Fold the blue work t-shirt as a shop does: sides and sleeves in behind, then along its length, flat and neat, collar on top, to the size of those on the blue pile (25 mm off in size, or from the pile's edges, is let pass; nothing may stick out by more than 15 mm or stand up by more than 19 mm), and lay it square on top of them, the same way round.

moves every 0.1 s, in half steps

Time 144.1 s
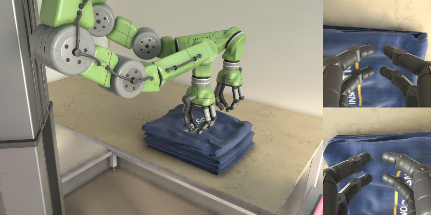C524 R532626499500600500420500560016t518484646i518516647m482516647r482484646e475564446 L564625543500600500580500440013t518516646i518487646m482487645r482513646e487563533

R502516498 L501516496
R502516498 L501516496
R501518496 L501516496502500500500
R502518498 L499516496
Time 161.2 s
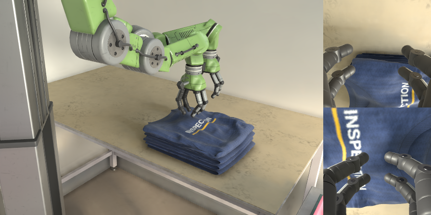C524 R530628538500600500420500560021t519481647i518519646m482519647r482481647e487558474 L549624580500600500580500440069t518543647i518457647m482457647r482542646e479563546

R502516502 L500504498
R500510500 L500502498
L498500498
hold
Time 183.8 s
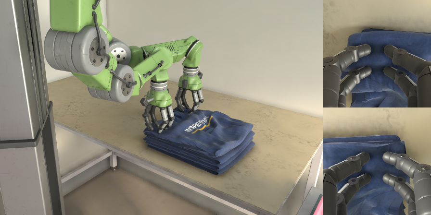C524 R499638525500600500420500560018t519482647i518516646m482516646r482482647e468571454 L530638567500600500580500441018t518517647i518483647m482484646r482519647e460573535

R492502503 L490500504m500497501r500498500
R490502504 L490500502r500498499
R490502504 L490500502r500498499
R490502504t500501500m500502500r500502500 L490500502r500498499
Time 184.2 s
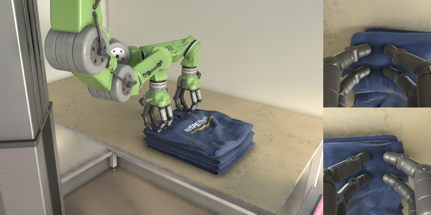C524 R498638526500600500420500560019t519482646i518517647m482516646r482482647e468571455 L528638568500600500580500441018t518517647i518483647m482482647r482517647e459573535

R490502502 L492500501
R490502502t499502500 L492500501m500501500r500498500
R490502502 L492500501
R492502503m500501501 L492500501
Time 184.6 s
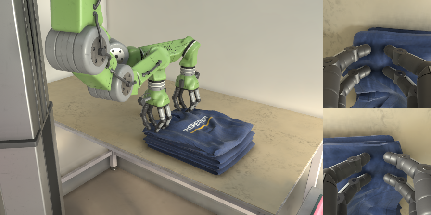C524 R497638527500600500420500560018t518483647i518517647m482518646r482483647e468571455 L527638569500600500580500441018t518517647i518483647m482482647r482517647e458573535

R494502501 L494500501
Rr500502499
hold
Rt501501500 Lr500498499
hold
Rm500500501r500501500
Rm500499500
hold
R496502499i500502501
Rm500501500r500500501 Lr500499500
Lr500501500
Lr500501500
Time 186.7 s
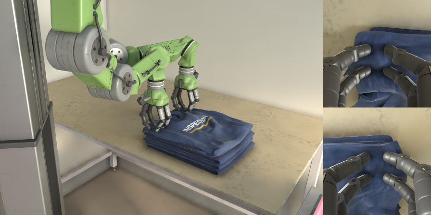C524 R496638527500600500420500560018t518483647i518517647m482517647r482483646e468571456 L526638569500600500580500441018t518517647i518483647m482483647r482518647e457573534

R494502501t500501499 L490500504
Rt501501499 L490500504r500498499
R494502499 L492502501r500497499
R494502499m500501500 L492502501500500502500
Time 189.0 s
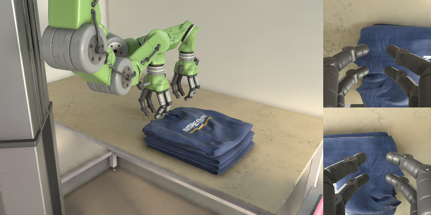C524 R496623527500600500420499560031t519476646i518523646m482523647r482477646e468567455 L526623570500600500580500440029t518523647i518478647m482478647r482522647e457568535

R517456481t500484500i500517500m500517500r500483500 L524456484t500516500i500483500m500483500r500517500
R522456476t500483500i500518500m500518500r500482500 L531456480t500517500i500482500m500482500r500518500
R527460471t500483500i500518500m500518500r500482500 L539460477t500517500i500482500m500482500r500518500
R531462468t500483500i500518500m500518500r500482500 L542464474t500517500i500482500m500482500r500518500
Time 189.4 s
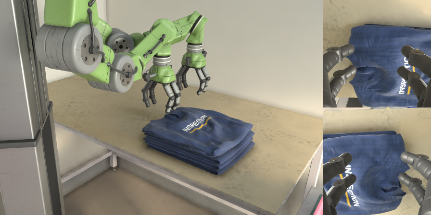C524 R502614522499600501420499560075t519454647i518545647m482545647r482455647e469564453 L534614566500600500580500440073t518545647i518456647m482456647r482544647e462565536

R531468468t500483500i500518500m500518500r500482500 L542468472t500517500i500482500m500482500r500518500
R527474471t500484500i500518500m500518500r500482500 L538474475t500516499i500482499m500482499r500518499
R520482476t500485501i500518500m500518500r500482500 L531480480t500517499i500482499m500482499r500518499
R513488481t500489500m500513499r500487499 L520488486t500511500i500486499m500486499r500514499
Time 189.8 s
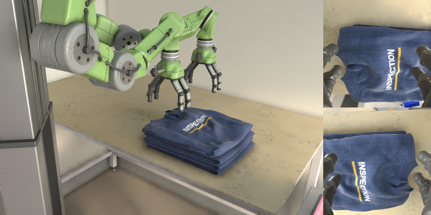C524 R508609516499600501420499560120t519433647i518568647m482568647r482432647e470562451 L542609561500600500580500440118t518567646i518433647m482433647r482567647e469562537

R507494491t500493499 L509492492t500506501r500508500
Ri500502500r500498500 Lt500504500i500497500
Rt500498500
R498498498
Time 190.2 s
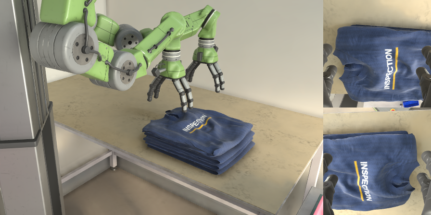C524 R508609516499600500420499560126t519428646i518572647m482572646r482428647e470561450 L542609561500600500580500440126t518573646i518428646m482428646r482572647e471561537

R499498496 L499500496
R508498490 L507500491t500499500
R517500483 L517498483
R530500472 L530498474
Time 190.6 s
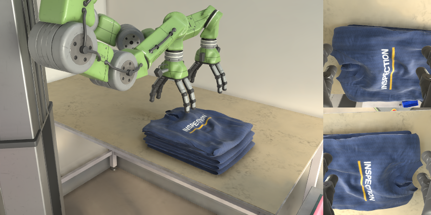C524 R511609513499600500420499560126t519427647i518572647m482572646r482428647e470561450 L545609559500600500580500440126t518572646i518428646m482428646r482572647e472561537

R539498467 L539498467
R542498464 L542498464
R541498467500500498500 L539498465
R532498472e507490495 L530498472
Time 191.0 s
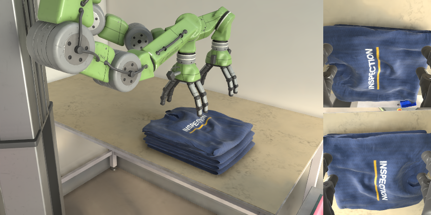C524 R521609507500600500420500560126t519427647i518572647m482572646r482428647e472561448 L555609552500600500580500440126t518572646i518428646m482428646r482572647e479560536

R519496482 L519496480500498498500
R507498491 L507498491
L500498498
R498500498
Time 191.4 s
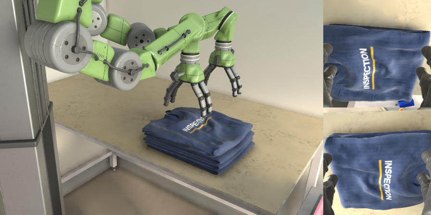C524 R523609505500600500420500560126t519427647i518572647m482572646r482428647e473560447 L556609550500600500580500440126t518572646i518428646m482428646r482572647e482560535

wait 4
R500500498
hold
L498498498
hold
Rt500501500m500499500 Lt500499500i500501500m500501500r500499500
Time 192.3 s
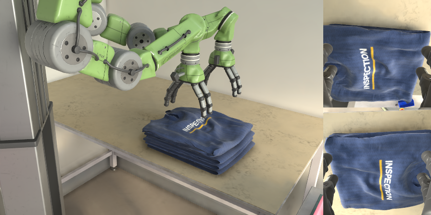C524 R523609505500600500420500560126t519427647i518572647m482572646r482428647e473560447 L556609550500600500580500440126t518572646i518428646m482428646r482572647e482560535

R498500500500496500500t500506500i500494500m500493500r500506500 L498498502t500493500i500507500m500507500r500494500
R496500503500492500500t500512500i500489500m500488500r500511500 L495500509t500488500i500512500m500512500r500488500
R497500507500486500500t500511500i500489500m500488500r500511500 L495500517t500489500i500512500m500512500r500488500
R498502513500480500500t500508500i500490500m500488500r500511500 L494502525t500492500i500512500m500512500r500489500
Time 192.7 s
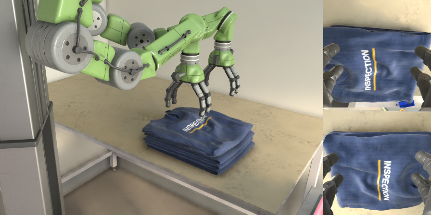C524 R523609506500600500417500555107t519439647i518562647m482560647r482438647e473559448 L556609552500600500580500440105t518560647i518439647m482439647r482560647e481560536

R498504514500474500500t500505500i500490500m500488500r500511500 L493504532t500495500i500512500m500512500r500489500
R499504516500470500500t500505500i500490500m500488500r500511500 L490506536t500496500i500512500m500512500r500489500
R499504518500468500500t500506500i500490500m500489500r500511500 L490508536t500495500i500512500m500512500r500489500
R499506518502466500500t500507500i500489500m500495500r500510500 L490510536t500493500i500505500m500505500r500489500
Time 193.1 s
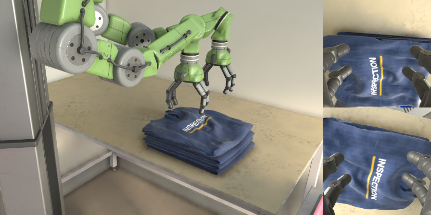C524 R523610510500600499407500536088t519446647i518550647m482546647r482451647e475559451 L554611560500600500580499441084t518554647i518454647m482454647r482547647e481560539

R499508518502466500500t500508500i500496500m500496500r500504500 L492510534t500491500i500505500m500505500r500495500
R499506518500468500500t500508500i500496500r500503500 L491510530t500491500i500504500m500504500r500496500
R499506518500468498500t500499500i500496500m500495500r500504500 L491512528t500502500i500502500m500502500
R499506520502468498500t500507500i500481498m500482498r500519498 L491514528t500496500i500512499m500513499r500486499
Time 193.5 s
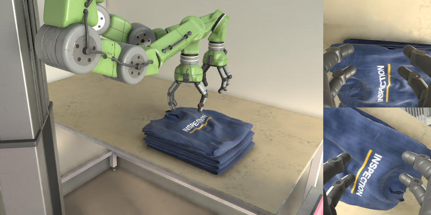C524 R523612514500600499401500511073t519454647i518543647m482542647r482457647e476558454 L553614568500600500580499440070t518545647i518459647m482459647r482541647e480561541

R499508520502468500500t500502499i500499499m500501500r500501499 L490516526t500497500i500501500m500501500r500499500
R499508520500468500500t500504499i500504500m500505500r500496500 L490518522500502502500t500495500i500499500
R501508520500468500500 L489518518t500497500
R501508520500466500500r500496500 L491516518m500498500
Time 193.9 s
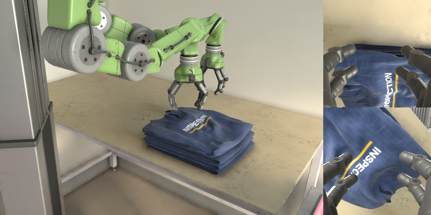C524 R523614519500600499401500487067t519458646i518541647m482541646r482460647e478557457 L551618573499600499580500440064t518541647i518461647m482461647r482539647e480562543

R499508520502466500500 L488516514
R500508522502468500500 L488518510
R500510522500468500500 L488520510
R500508524500468500500 L488522510
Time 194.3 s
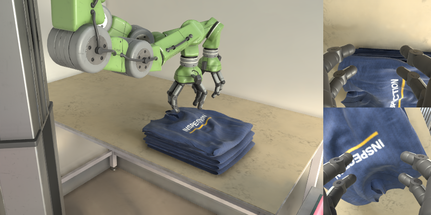C524 R524616525500600499408499462068t519458646i518542647m482542646r482458646e480556462 L549622576499600499580500440064t518540647i518460647m482460647r482540647e479563544

R502508524502468500500 L487526508
R502510524502468500500 L487530508
R502512524502468500500 L489532506
R502512524502468498500 L491532506
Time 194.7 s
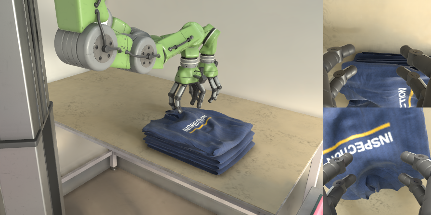C524 R524619531500600500420500441068t519458646i518542647m482542646r482458646e482555466 L546629578499600499580500440064t518540647i518460647m482460647r482540647e477565544

R504516522500468498500 L492532503
R504520522500468500500 L494532499
R503524520502474500500 L493528495
R505532515502482500500 L492524491
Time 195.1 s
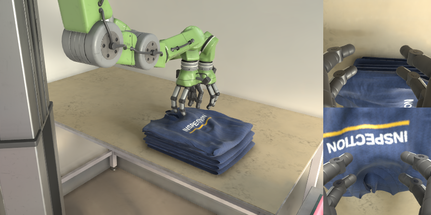C524 R525624536500600500435500424068t519458646i518542647m482542646r482458646e484554471 L545636579499600499580500440064t518540647i518460647m482460647r482540647e477567544

R504532511502488500500 L492518491
R501524508502494500500 L492514491
R500514502 L495506493
R498504498500498500500
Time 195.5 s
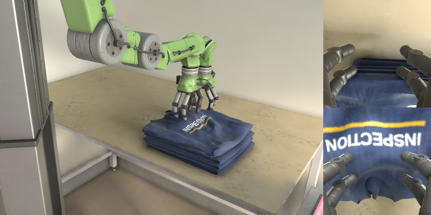C524 R526629538500600500440500420068t519458646i518542647m482542646r482458646e485555474 L544640578499600500580500440064t518540647i518460647m482460647r482540647e476569544

hold
hold
R500502498
R500508498
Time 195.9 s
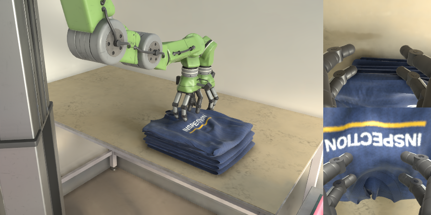C524 R526630538500600500441500420068t519458646i518542647m482542646r482458646e486555474 L544640578499600500580500440064t518540647i518460647m482460647r482540647e476569544

R498514498
R498516498
R498514498
R497512496
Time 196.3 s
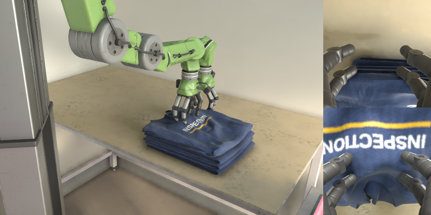C524 R526633538500600500440499420068t519458646i518542647m482542646r482458646e486555474 L544640578499600500580500440064t518540647i518460647m482460647r482540647e476569544

R496510499
R496508499
R496508499
R496508501
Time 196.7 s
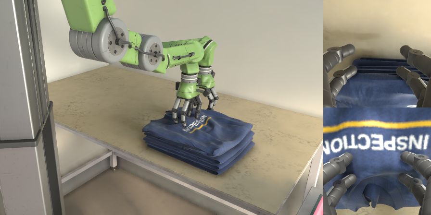C524 R526635538500600500440500420068t519458646i518542647m482542646r482458646e486556475 L544640578499600500580500440064t518540647i518460647m482460647r482540647e475569544

R496508501
R496508499
R496508499
R496506499
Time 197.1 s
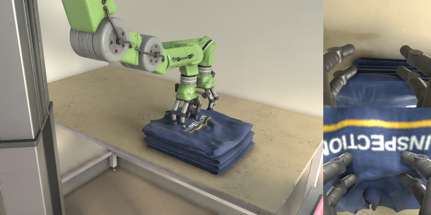C524 R525637539500600500440500420068t519458646i518542647m482542646r482458646e486556475 L544640578499600500580500440064t518540647i518460647m482460647r482540647e476569544

R496506499t500500501
Rr500499501
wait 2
Rt499499500
R495504497500500500500
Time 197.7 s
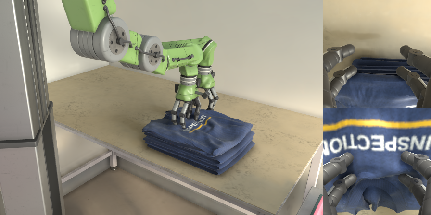C524 R525638539500600500440500420068t518458647i518542647m482542646r482458647e486557475 L544640578499600500580500440064t518540647i518460647m482460647r482540647e476569544

Rr500499500
hold
hold
R497498496r500499500 L503496504
R497492496 L508494509
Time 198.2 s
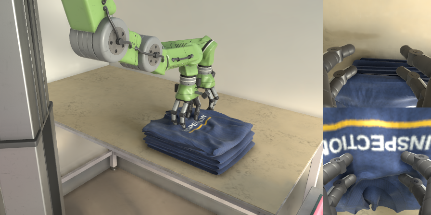C524 R525637539500600500441500420068t518458647i518542647m482542646r482458647e485557475 L545639578499600500580500440064t518540647i518460647m482460647r482540647e476569544

R498488498t501500499 L508494511
R498484498 L508492511
R498476498 L505476507
R498468498 L503460504
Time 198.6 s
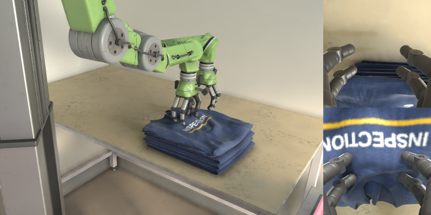C524 R525633539500600500441500420068t519458646i518542647m482542646r482458647e485556474 L547636581499600499580500440064t518540647i518460647m482460647r482540647e478567546

R497464496t500500501 L501452504
R497466496 L501456504
R500478498 L500472502
R500492498r500501500
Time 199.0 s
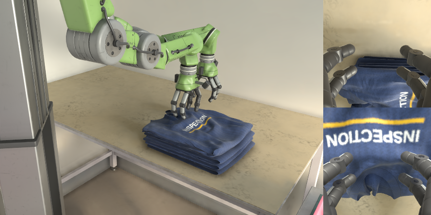C524 R525628539500600500441500420068t519458647i518542647m482542646r482458647e485555474 L547629582500600500580500440064t518540647i518460647m482460647r482540647e479565546

hold
hold
R497496496500504500500t500497500i500503500m500503501r500497500 L497496496t500502500i500497500m500497500r500503500
R495492495500508500500t500491500i500509500m500509501r500491500 L497492494t500508500i500491500m500491500r500509500
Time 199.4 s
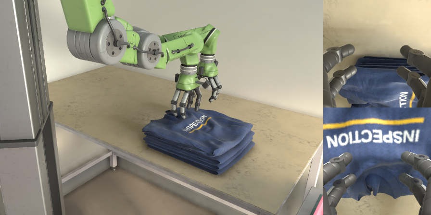C524 R525627539500600500439500421071t519456647i518544647m482544647r482457647e485555474 L547629582499600500580500440067t518541647i518459647m482459647r482541647e479565546

R493486493500514500500t500487500i500514500m500514500r500486500 L499488494t500513500i500486500m500486500r500514500
R492484491500518500500t500483500i500516500m500517500r500483500 L501484494t500516500i500483500m500483500r500517500
R492482489500522500500t500485500i500517500m500518500r500483500e494494491 L501482492t500515500i500483500m500483500r500518500
R494478487500524500500t500484499i500516499m500516499r500483499 L498482490t500516500i500483500m500483500r500518500
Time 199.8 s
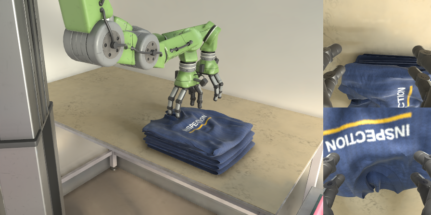C524 R524624537500600500428500431112t519436647i518564647m482565647r482436647e484554472 L548625580500600500580500440107t518561647i518438647m482438647r482562647e479564546

R492478487500524500500t500491500m500510499r500489499 L498484490t500512500i500487500m500487500r500513500
R492480487500526500500t500495500 L498482488t500508500
R490482488500526500500t500497500i500502500m500502500 L498482488502498498500t500504500
R492482487500526500500t500499499 L498482488t500501500
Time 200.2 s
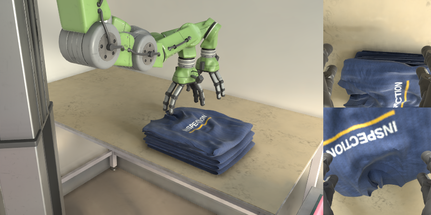C524 R522620535500600500416500446126t519427647i518572646m482572646r482428646e482555469 L548622579501600500580500440126t518572647i518428647m482428647r482572647e478564545

R492482487500524500500 L498484488500500500500
R489484486500524500500 L496486490
R489486486500526500500 L498484490
R489488486498526500500 L498484488
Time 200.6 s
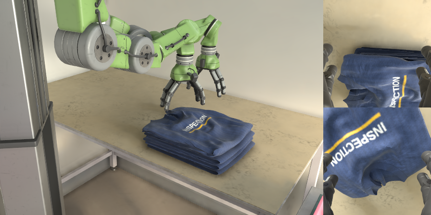C524 R521617532500600500407500463126t519428646i518572646m482572647r482428646e480555466 L547619577500600500580500440126t518572647i518428647m482428647r482572647e477563544

R489488486498526500500 L496486487
R489488486500524500500 L496488487
R489488486500524500500 L496488489
R489490486500526500500 L496486487
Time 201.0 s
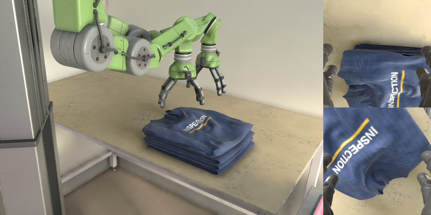C524 R519614530500600500402500482126t519428646i518572646m482572647r482428646e479556464 L547617574500600500580500440126t518572647i518428647m482428647r482572647e477563543

R489490486500526500500 L496486487
R489490484500524500500 L496488487
R489490484500524500500 L496490487
R489490484500526500500 L495488485
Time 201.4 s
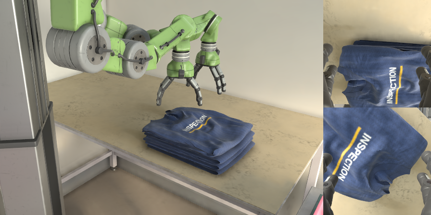C524 R517612527500600500400500501126t519428646i518572646m482572647r482428646e477557461 L546614572500600500580500440126t518572647i518428647m482428647r482572647e476562542

R487490484500526500500 L495488485
R487490484500524500500 L493488485
R487492484498524500500 L493488485
R489492484498526500500 L493490483
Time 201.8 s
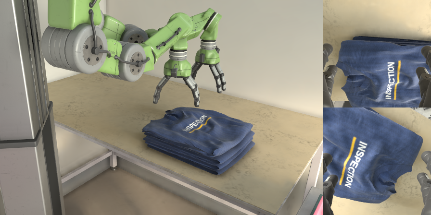C524 R514611524500600500402500520126t519428646i518572646m482572647r482428646e475558458 L546612569500600500580500440126t518572647i518428647m482428647r482572647e475562540

R487492484500526500500 L493492483
R487492482500526500500 L493490483
R486494480500524500500 L493490483
R487496482500524500500e491498485 L493490481
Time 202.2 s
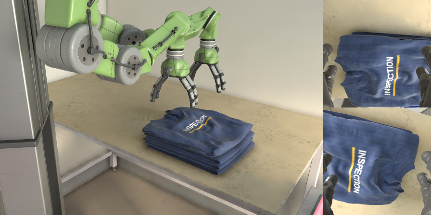C524 R512609520500600500408500539126t519428646i518572646m482572647r482428646e473559455 L544610565500600500580500440126t518572647i518428647m482428647r482572647e473562539

R487496482500526500500 L493490481
R487496482500526500500 L493492483
R487496484500522500500 L491494483
R489498486500518500500 L493494485
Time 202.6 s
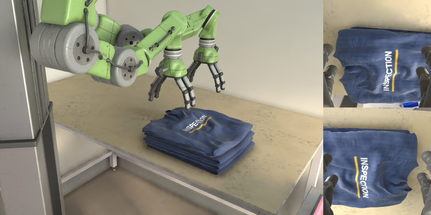C524 R510609517500600500416500555126t519428646i518572646m482572647r482428646e471560452 L543609562500600500580500440126t518572647i518428647m482428647r482572647e471562537

R490500488500514502500 L494496489
R492498491500510502500 L494496491
R497498494500506500500
hold
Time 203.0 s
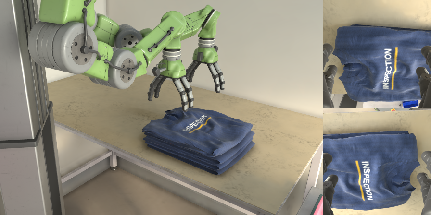C524 R509608515500600500420500560126t519428646i518572646m482572647r482428646e470560450 L543609561500600500580500440126t518572647i518428647m482428647r482572647e471562537

R498500498
hold
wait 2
R503498495 L503498495
R508500490 L508498490
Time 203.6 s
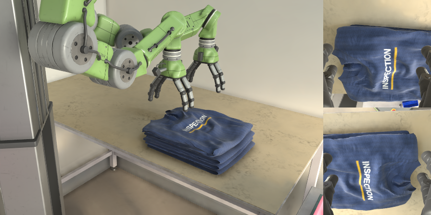C524 R509608515500600500420500560126t519428646i518572646m482572647r482428646e470560450 L543608560500600500580500440126t518572647i518428647m482428647r482572647e471562537

R514500485 L514498485
R519500480 L519500480
R525498477 L525498477
R528498477 L528498477
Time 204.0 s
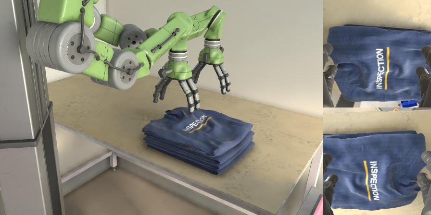C524 R514609511500600500420500560126t519428646i518572646m482572647r482428646e471560449 L548609557500600500580500440126t518572647i518428647m482428647r482572647e475561537

R528498475 L528498475
R526498475 L526498475
R525498477 L525498477
R521500480 L521498480
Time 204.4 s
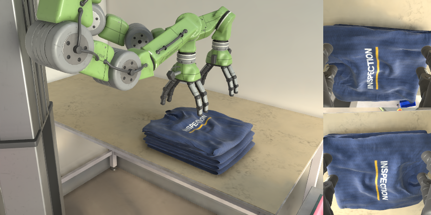C524 R521609507500600500420500560126t519428646i518572646m482572647r482428646e472560448 L555609552500600500580500440126t518572647i518428647m482428647r482572647e480560536

R516500485 L516498485
R510498490 L508498490
R503498495 L503498493
hold
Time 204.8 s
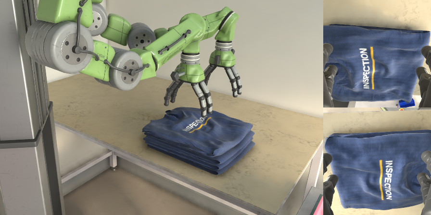C524 R523609505500600500420500560126t519428646i518572646m482572647r482428646e473560448 L557609550500600500580500440126t518572647i518428647m482428647r482572647e482560535

hold
R498498498500498500500
hold
hold
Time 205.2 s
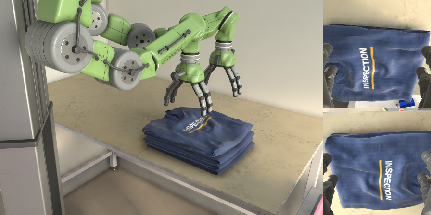C524 R523609505500600500420500559126t519428646i518572646m482572647r482428646e473560448 L557609550500600500580500440126t518572647i518428647m482428647r482572647e482560535

R497498494t500498500i500502500m500502500r500498500 L493498505t500502500i500498500m500498500r500502500
R494496491 L486496511
R492494487 L478492516
R491492485 L471490521
